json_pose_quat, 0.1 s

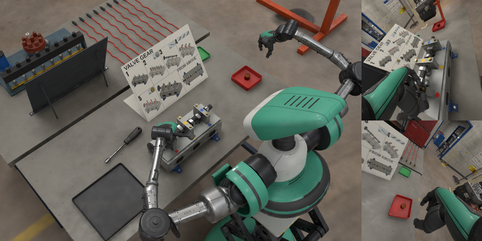R 472 -399 251, 0 0 -100, 97 -25 0, 23, tips 15 21 125, 15 73 125, 6 44 74, -10 40 66, -21 39 59. L 420 196 154, -1 0 -100, -69 73 1, 8, tips 18 -30 107, 18 -63 108, 6 -43 74, -10 -40 64, -22 -39 59. Base. Camera -263 698 1404, 47 -38 -80, -65 -76 -2
{"right": {"position": [0.472, -0.399, 0.251], "rotation": [0.000, -0.791, -0.612, 0.001], "gripper": 0.023, "thumb": [0.015, 0.021, 0.125], "index": [0.015, 0.073, 0.125], "middle": [0.006, 0.044, 0.074], "ring": [-0.010, 0.040, 0.066], "little": [-0.021, 0.039, 0.059]}, "left": {"position": [0.420, 0.196, 0.154], "rotation": [0.005, 0.369, -0.929, -0.004], "gripper": 0.008, "thumb": [0.018, -0.030, 0.107], "index": [0.018, -0.063, 0.108], "middle": [0.006, -0.043, 0.074], "ring": [-0.010, -0.040, 0.064], "little": [-0.022, -0.039, 0.059]}, "base": [0.000, 0.000, 0.000]}

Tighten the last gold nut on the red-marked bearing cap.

{"right": {"position": [0.472, -0.399, 0.250], "ring": [-0.010, 0.040, 0.065], "little": [-0.021, 0.039, 0.060]}, "left": {"position": [0.419, 0.196, 0.153], "rotation": [0.006, 0.561, -0.827, -0.003], "ring": [-0.010, -0.040, 0.066], "little": [-0.021, -0.039, 0.060]}}
